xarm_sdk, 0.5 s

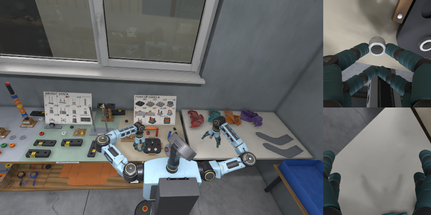R 378 -381 207, -1 0 -100, 65 76 -1, 112, tips 19 -66 131, 19 66 131, -19 66 131, -19 -66 131. L 403 186 55, -24 -6 -97, 26 -97 -1, 18, tips 18 17 130, 19 -17 131, -19 -7 127, -19 7 127. Base. Camera -457 186 1236, 76 -12 -64, -7 -99 10
right.set_servo_cartesian([378.2, -381.2, 207.0, -179.6, -0.1, 139.8])
right.set_gripper_position(850)
right.move_thumb(18.6, -65.9, 131.1)
right.move_index(18.6, 65.8, 131.2)
right.move_middle(-18.6, 65.8, 131.2)
right.move_ring(-18.6, -65.8, 131.2)
left.set_servo_cartesian([403.0, 186.3, 55.2, -179.6, 14.4, 15.1])
left.set_gripper_position(139)
left.move_thumb(18.4, 17.1, 130.3)
left.move_index(18.6, -17.4, 130.5)
left.move_middle(-18.6, -6.9, 127.0)
left.move_ring(-18.6, 6.9, 127.0)
base.move(0.0, 0.0, 0.0)

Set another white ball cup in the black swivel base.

right.set_servo_cartesian([378.2, -381.9, 206.7, -179.7, -0.2, 139.8])
right.move_thumb(18.6, -65.8, 131.2)
right.move_index(18.6, 65.7, 131.2)
right.move_middle(-18.6, 65.7, 131.2)
right.move_ring(-18.6, -65.7, 131.2)
left.set_servo_cartesian([499.8, 110.4, 70.9, -179.9, 14.1, 15.1])
left.set_gripper_position(26)
left.move_thumb(18.4, 8.9, 127.6)
left.move_index(18.6, -5.5, 126.2)
left.move_middle(-18.6, -5.0, 126.2)
left.move_ring(-18.6, 5.0, 126.2)
base.move(0.0, 0.3, 0.0)
